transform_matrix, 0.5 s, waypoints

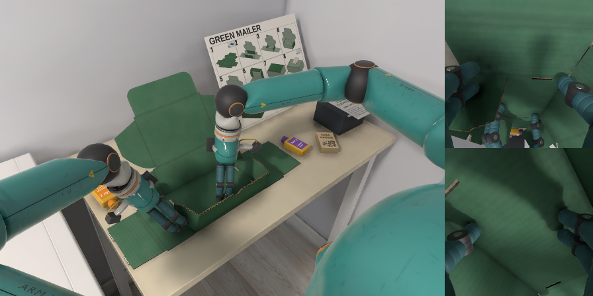R 520 -75 19, 3 7 -100, -83 56 2, 84, tips 0 -51 145, 12 49 147, -12 50 146. L 513 90 33, 0 -49 -87, 100 1 0, 84, tips 0 51 145, 12 -50 147, -12 -52 146. Base. Camera 62 297 617, 60 -49 -64, -62 -78 2
right matrix: -0.562 -0.827 0.026 0.520 -0.824 0.562 0.073 -0.075 -0.075 0.020 -0.997 0.019; gripper: 0.084; thumb: 0.000 -0.051 0.145; index: 0.012 0.049 0.147; middle: -0.012 0.050 0.146
left matrix: -0.007 1.000 0.003 0.513 0.874 0.007 -0.485 0.090 -0.485 -0.001 -0.874 0.033; gripper: 0.084; thumb: 0.000 0.051 0.145; index: 0.012 -0.050 0.147; middle: -0.012 -0.052 0.146
base: 0.000 0.000 0.000

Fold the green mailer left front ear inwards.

right matrix: -0.559 -0.829 0.000 0.520 -0.826 0.556 0.088 -0.076 -0.073 0.049 -0.996 0.008; gripper: 0.087; thumb: 0.000 -0.053 0.146; index: 0.012 0.051 0.147; middle: -0.012 0.051 0.147
left matrix: -0.008 1.000 -0.001 0.505 0.955 0.008 -0.296 0.040 -0.296 -0.004 -0.955 0.025; gripper: 0.083; middle: -0.012 -0.048 0.146
